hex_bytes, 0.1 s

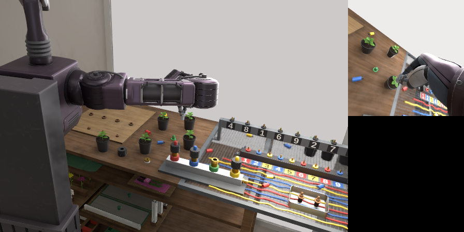R 65 587 1198, 0 100 0, 56 0 83, 2, tips 13 29 105, 13 51 106, 5 37 55, -9 35 48, -18 35 44. Base. Camera 773, 2 45 89, 100 -5 0

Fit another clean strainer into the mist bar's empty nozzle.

8088007FF800800800FFE8008008008008008008008008008008008008008008007E77CF751
